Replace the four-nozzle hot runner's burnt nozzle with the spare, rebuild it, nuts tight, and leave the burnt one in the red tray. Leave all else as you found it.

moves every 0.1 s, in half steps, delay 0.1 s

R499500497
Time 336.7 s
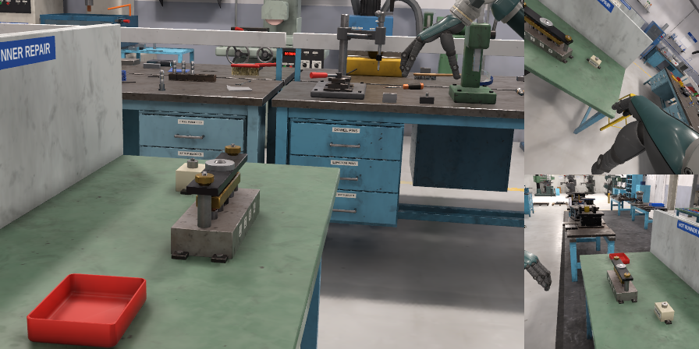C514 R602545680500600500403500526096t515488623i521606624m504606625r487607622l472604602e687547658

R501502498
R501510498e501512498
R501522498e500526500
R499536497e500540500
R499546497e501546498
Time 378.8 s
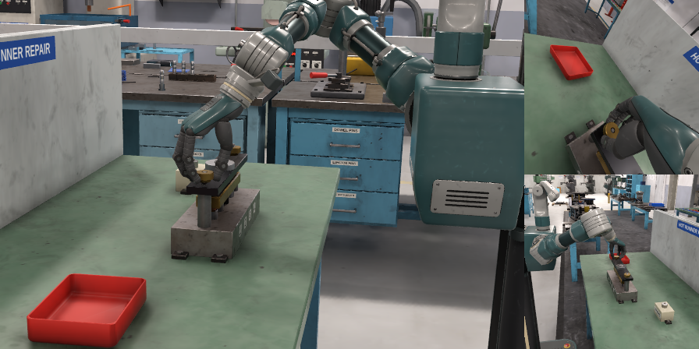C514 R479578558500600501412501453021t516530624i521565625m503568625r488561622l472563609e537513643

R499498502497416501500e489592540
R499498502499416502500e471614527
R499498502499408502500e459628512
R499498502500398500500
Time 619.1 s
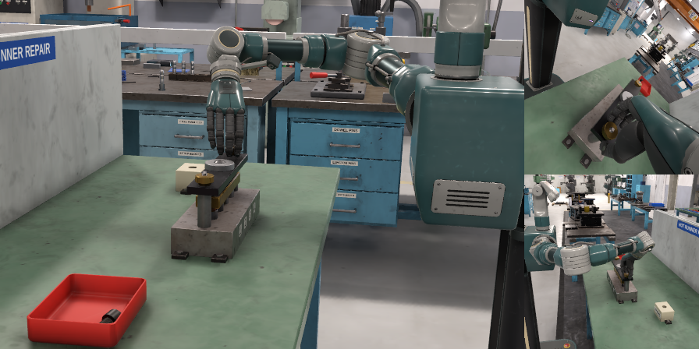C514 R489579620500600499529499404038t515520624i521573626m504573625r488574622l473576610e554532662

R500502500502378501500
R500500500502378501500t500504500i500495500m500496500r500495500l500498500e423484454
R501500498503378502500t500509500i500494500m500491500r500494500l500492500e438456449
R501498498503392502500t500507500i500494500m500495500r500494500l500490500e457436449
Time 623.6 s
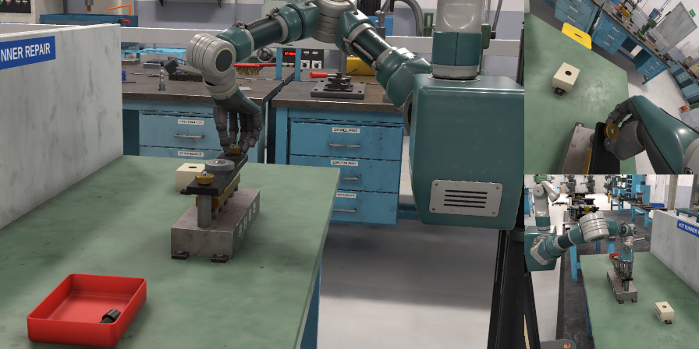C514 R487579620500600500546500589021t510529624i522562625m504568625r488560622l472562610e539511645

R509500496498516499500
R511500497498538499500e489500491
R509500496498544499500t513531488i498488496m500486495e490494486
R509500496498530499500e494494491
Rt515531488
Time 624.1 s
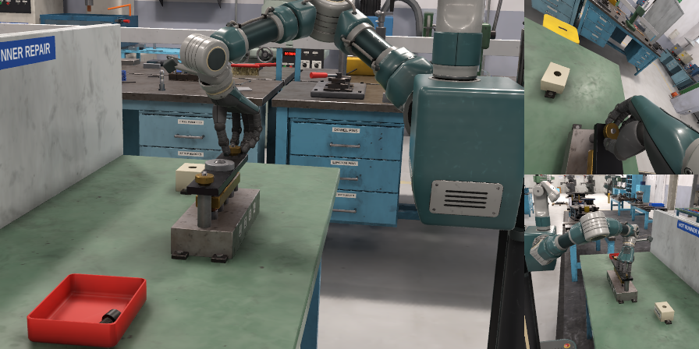C514 R487579620500600501563500578021t510529624i523563625m503567625r488560622l472562610e538510642

hold
hold
Rt509525491i498490496m501491497
Rt503509498i499496499m500497499
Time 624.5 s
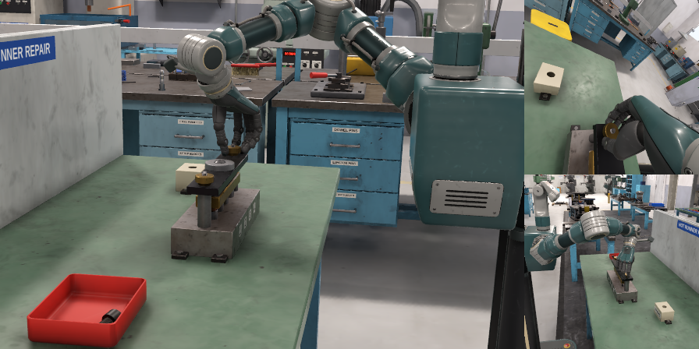C514 R488579620500600500564500577022t513528624i523564625m503567625r488560622l472562610e538510642

Rt500499500i500501500m500501500r500501500l500501500
Rt500499500i500501500m500501500r500502500l500502500
Rt500499500i500502500m500502500r500503500l500503500
Rt500499500i500501500m500503500r500503500l500503500
Rt500495499i499505500m500506500r500507500l500507500
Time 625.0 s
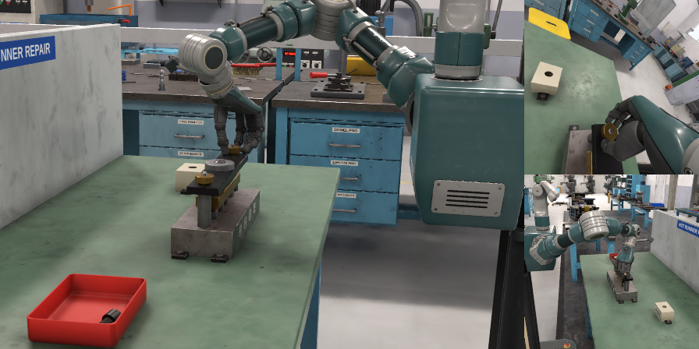C514 R488579620500600500565500576028t513524625i523567625m503569625r488563622l472565610e538510643

Rt501493499i499507500m501506500r500511500l501510500
Ri499506500m501504500l500509500
Rt501499500i499503500
hold
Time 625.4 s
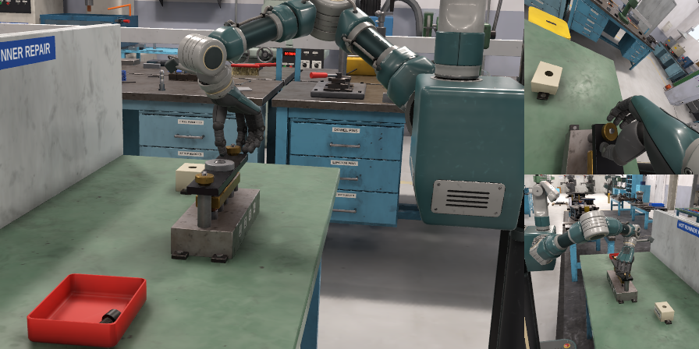C514 R488579620500600500565500576040t514519624i521573625m504574625r488574622l472576610e538510643

Rt501502501
R501500498500492500500
R499500497499456502500m501501500
R500500496499416502500t500501500
R503500495499392502500e548500533
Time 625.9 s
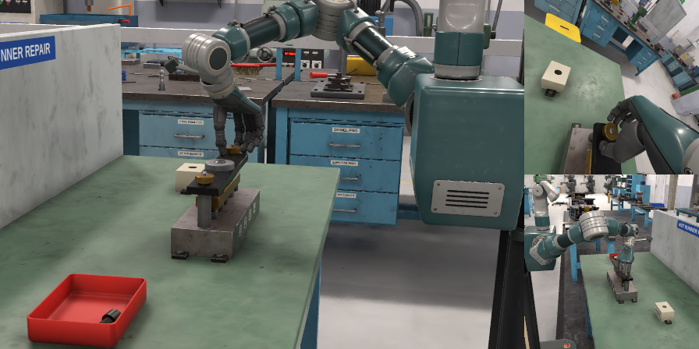C514 R488579620500600499542501591038t516520625i521573625m505575625r488574622l472576610e541510645

R503500495500386500500m499499500
R503500495502386501500
R503500495501386503500
R503500495499386502500
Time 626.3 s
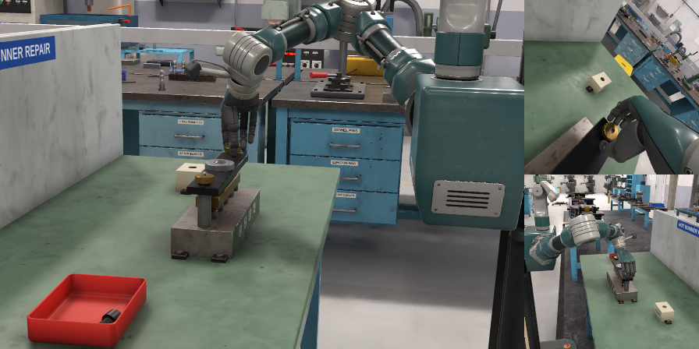C514 R488579620500600499466501594038t516521624i521574626m504574625r488574622l472576610e554514654

R505500496499386502500t499503500m500498500r500496500l500499499
R504500493500386504500t499508500i500499500m500492500r500494500l500493499
R504498493500394504500t500505500m500490500r500494500l500490500
R502498494498430503500t500504500m501500500r500494500l500495500
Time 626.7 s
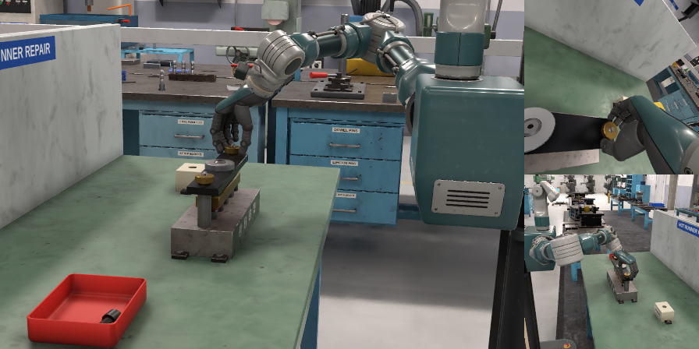C514 R489579620500600500410500544032t515526625i521576626m502571626r488569622l472569609e573529665

R498500492499470502500r500495500l500496500
Rt500507498i500495499m502496498r500499500l500501500
Rt501515496i500490498m503493498
R496500488497498501500t502521494i500488498m503491498
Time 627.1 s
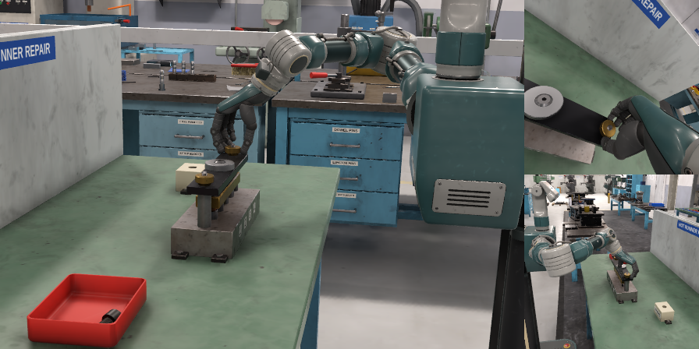C514 R489579621500600501406500533028t515528624i521571625m501571626r488565622l472568609e576532666

Rt502520494
Rt502520493m503490497r500499500l500499500
Ri500492498
hold
Rt502510498i500496499m502495499
R497498486t501500500i500501500m500500501r500501500l500501500
Rt501499500m500501500r500502500l500502500
Rt501499500i500502500m501502500r500503500l500503500
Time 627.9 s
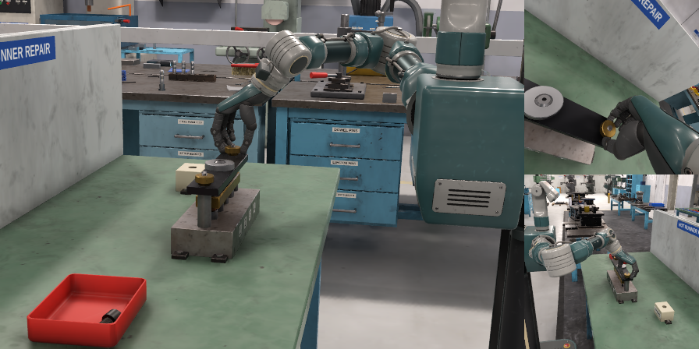C514 R489579621500600501405500532028t513528624i521571625m500571626r488565622l472568609e575531666

Rt501499500i500502500m501503500r500504500l500503500
Rt501498500i500503500m501504500r500504500l500503500
Rt501497500i500502500m501504500r500504500l500503500
Ri500499500
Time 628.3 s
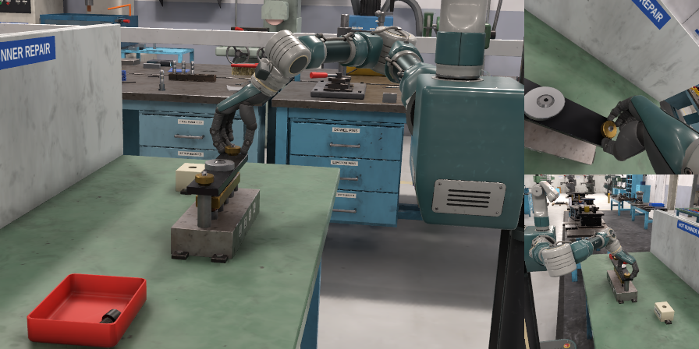C514 R489579620500600500405500532034t514525624i521574625m499575626r487569622l472571609e575531666

Rt500499500i500497500m502502500
Ri500498500m503501499
hold
Rm504500500
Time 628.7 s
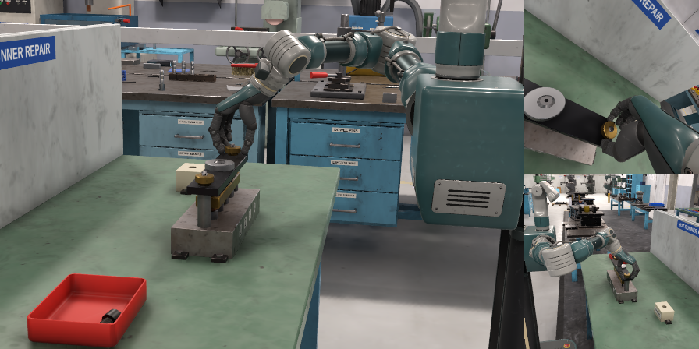C514 R489579620500600500405500532036t514524624i521572625m499578625r487571622l472573609e575532666

R496498491t501504501i500496501m506493500r500494500l501495500
R493498489i500491501m505487500
R491500485t500505500i500496500m504486499r500494500l500495500
Rt500504499m504496499r500499500
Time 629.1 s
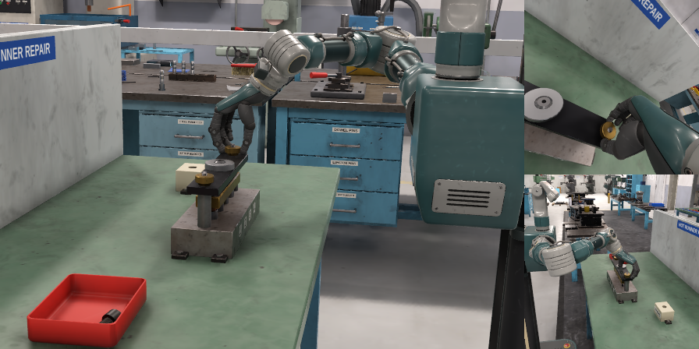C514 R488579621500600501406500533032t515523625i521567626m500574627r487565622l473568609e575531666

Rt501513497i500496499m504497498l500499500
Rt502521494i500492498m504495497
Rt503525492i499489497m504492497
hold
Ri499489497r500499500l500499500
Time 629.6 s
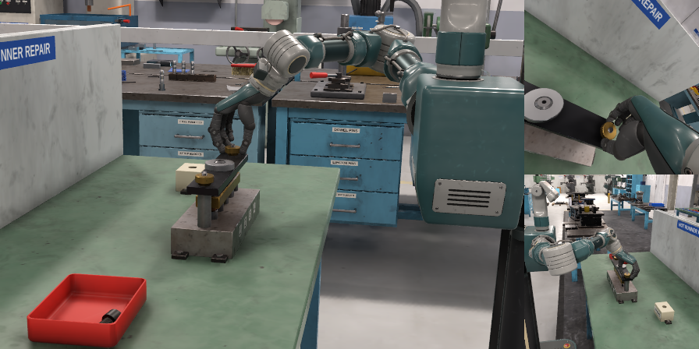C514 R488579620500600501406500533029t515526624i521566625m499576626r487565622l472567609e574531666

hold
hold
R494500487496508500500t503530489i499485495m505488497
R494500487496520500500t504532488i499484495
R494500487498532499500
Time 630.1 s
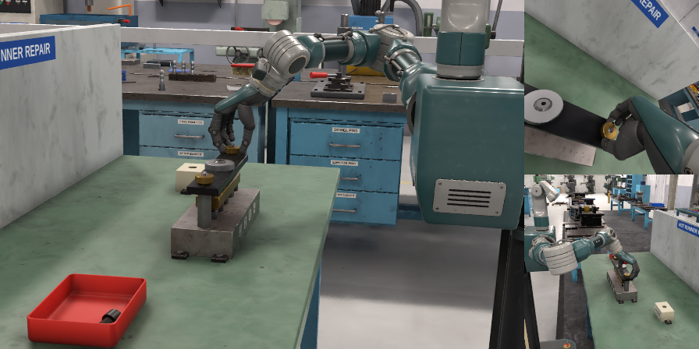C514 R488579620500600500408500539029t513527624i521566625m500576626r487564622l472566609e572529666

R495500490498540499500t506533488m504487496
R495500490498546499500e463468484
R495500492496548500500t510531488m503486496e462466478
R494500494498550499500
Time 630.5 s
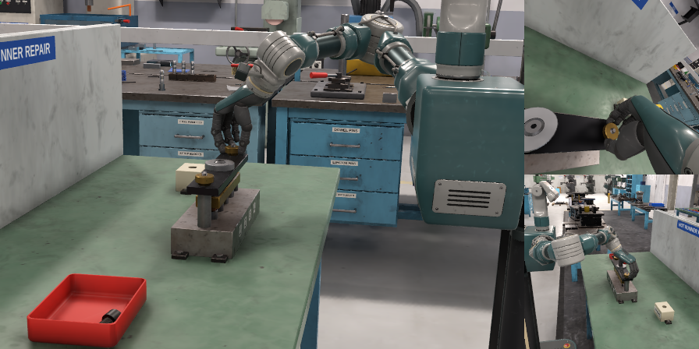C514 R488579619500600500423500564026t508529624i521565625m501576626r487564622l472566609e565523662

R495500497498548499500t513530488
R495500497498532499500
Rt516530489i499484495m502490497
hold
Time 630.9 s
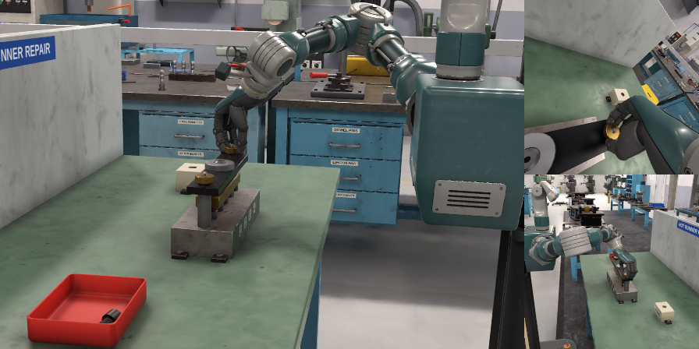C514 R488579619500600500439500579024t507530623i521565625m502573626r487564622l472566609e559520659

Rt518530488m501491497
hold
Rt510516496i499492498m500495499
Rt499500500i500499500m501500500
Rt499499500i500501500m500501500r500501500l500501500
Rt500499500i500502500m500503500r500502500l500502500
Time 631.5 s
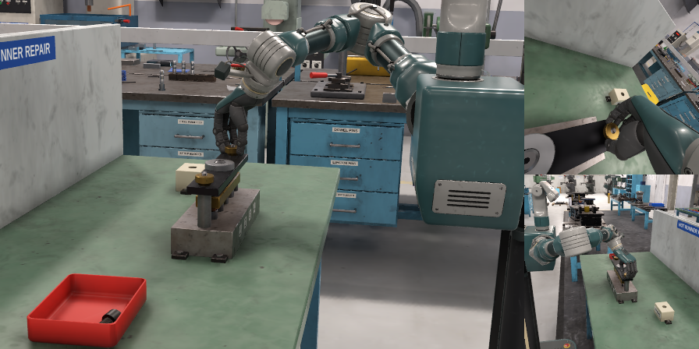C514 R487579619500600500439500579027t506527624i522566625m503573626r487564622l472566609e559520659

Rt502499500i500503500m500503500r500503500l500503500
Rt502499500i500504500m500503500r500504500l500504500
R501500498500502500500t505490500i500511500m501507500r500511500l500511500
Rt508489500i499512500m501505499
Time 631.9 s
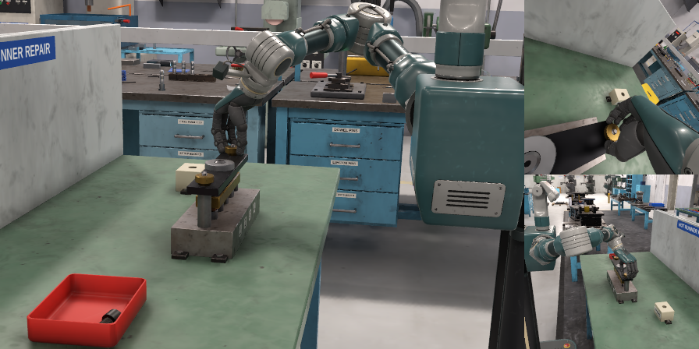C514 R487579619500600499439501579036t508523624i522570625m503578626r487570622l472572609e559519659

Rt507493500i499511500m501501499
Rt504499500i499504500m501497499
Ri500499500m500496500
Ri500497500
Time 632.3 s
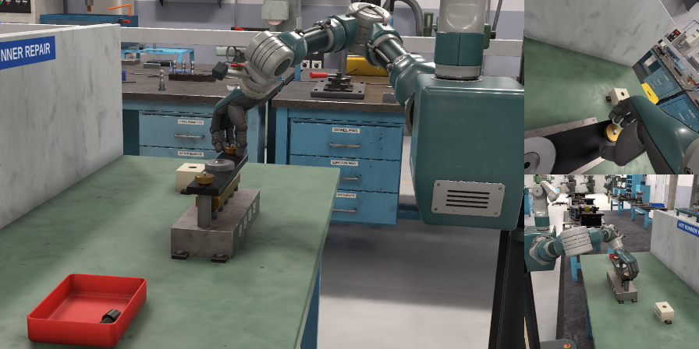C514 R487579619500600499440501580047t515517624i521579625m504578625r487577622l472579609e559519659

hold
Ri500498500
hold
R502496497
R502478497
R504456498500496500500t500497500i500504500m500504500r500504500l500504500
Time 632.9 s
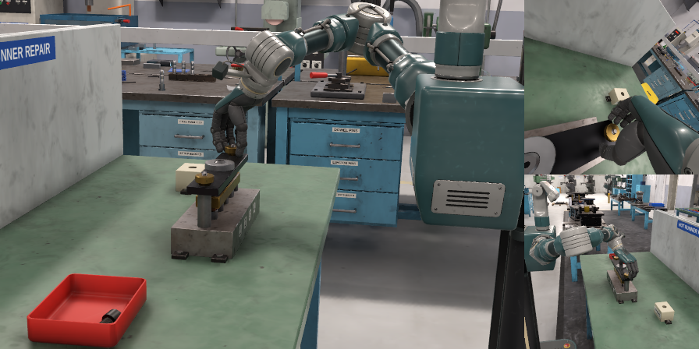C514 R487578619500600499440501580044t515517624i521576625m504576625r487577622l472579609e559519659

R516436493500480500500t500491500i500509500m500509500r500509500l500509500
R533426485499460502500t500488500i500512500m500512500r500512500l501510500
R558430475499436502500e585530530
R576440465499420502500e597550533
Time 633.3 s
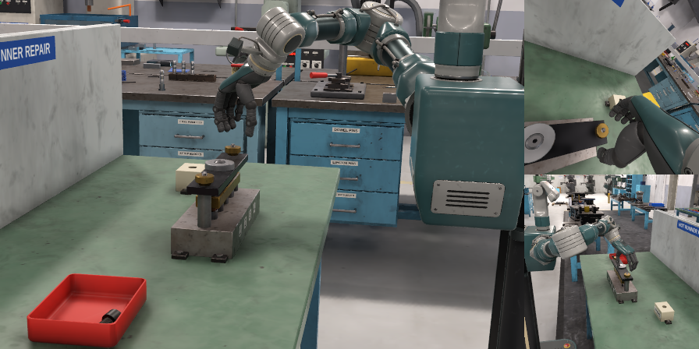C514 R493564616500600499422501562067t515506624i521588625m504588625r487589622l473590609e570521662

R585456463501420503500l500502499e592564530
R579470465501430503500
R561484470500452500500
R543494477499476497500l500500501
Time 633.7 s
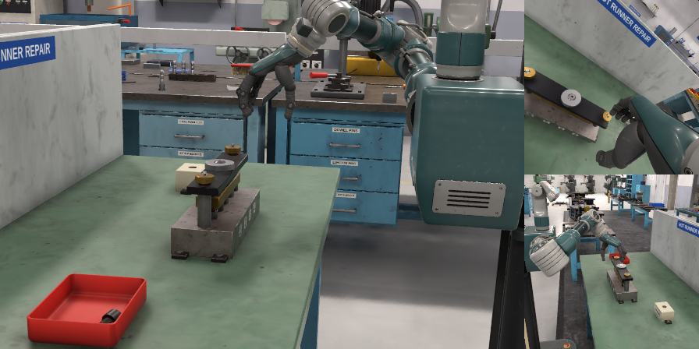C514 R508558610499600499402499520069t515504624i521589625m504589625r487590622l473591608e585532667

R522498488499492497500l500499501
Rl499500500
Rl500501500
R502500497500500500500
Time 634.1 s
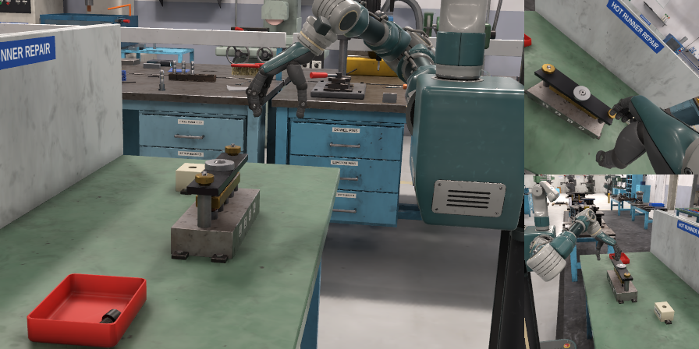C514 R511558609500600499401500516069t515504624i521589625m504589625r487590622l472592608e586533667

R502500497
hold
hold
hold
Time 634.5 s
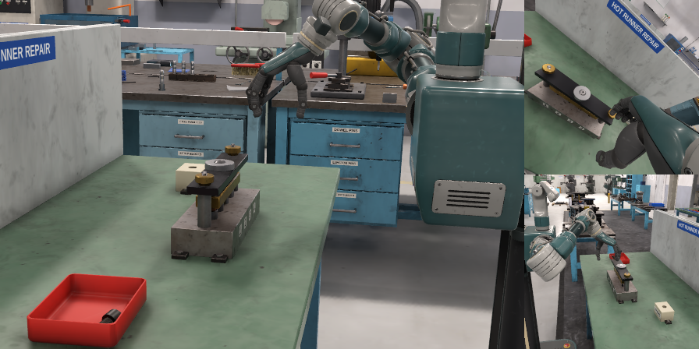C514 R511558609500600499401500516069t515504624i521589625m504589625r487590622l473591609e586533667

hold
hold
hold
hold
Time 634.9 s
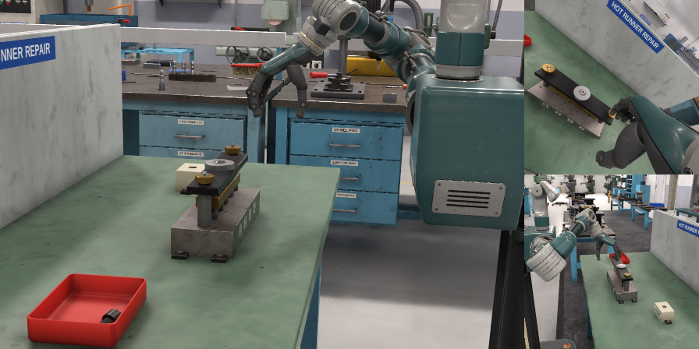C514 R511558609500600499401500516069t515504624i521589625m504589625r487590622l473591609e586533667

hold
